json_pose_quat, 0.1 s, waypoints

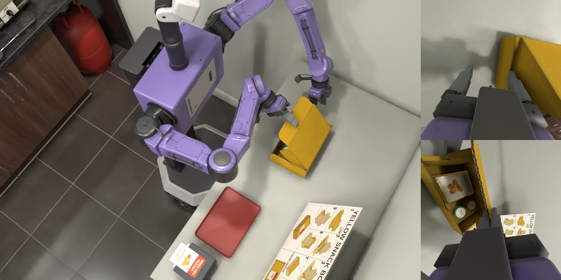R 470 77 206, 81 -2 -58, 58 -2 81, 7. L 518 254 75, 24 -28 -93, -11 -96 26, 78. Base. Camera 607 -582 1531, -26 31 -91, 86 50 -8
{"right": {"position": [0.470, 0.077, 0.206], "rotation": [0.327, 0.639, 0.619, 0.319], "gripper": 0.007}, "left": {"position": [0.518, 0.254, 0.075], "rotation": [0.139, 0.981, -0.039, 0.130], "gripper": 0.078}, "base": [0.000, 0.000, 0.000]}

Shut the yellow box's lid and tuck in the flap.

{"right": {"position": [0.494, 0.077, 0.218], "rotation": [0.356, 0.624, 0.605, 0.344], "gripper": 0.000}, "left": {"position": [0.516, 0.255, 0.061], "rotation": [0.128, 0.983, -0.044, 0.124]}}
